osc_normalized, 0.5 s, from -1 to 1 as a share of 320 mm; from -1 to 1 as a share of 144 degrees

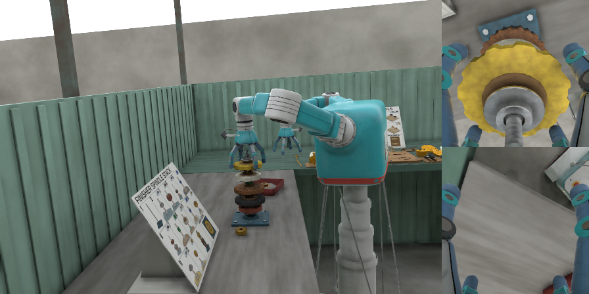R 394 -351 915, 1 0 -100, 1 100 0, 126, tips 0 -73 123, 73 0 123, 0 72 123, -72 0 123. L 341 356 1006, -1 -1 -100, 72 -69 0, 118, tips 0 66 124, 66 0 123, 0 -65 123, -65 0 123. Base. Camera -199 1695 1324, 43 -89 -17, -90 -42 -7

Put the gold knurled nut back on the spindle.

[0.000, 0.000, 0.000, 0.000, 0.000, 0.000, -1.00, 0.000, 0.000, 0.000, 0.000, 0.000, 0.000, 0.000, 0.000, 0.000, 0.000, 0.000, 0.000, 0.003, 0.003, 0.181, 0.000, 0.000, 0.000, -0.97, 0.000, 0.000, 0.000, 0.000, 0.000, 0.000, 0.000, 0.000, 0.000, 0.000, 0.000, 0.000, 0.000, 0.000, 0.000]
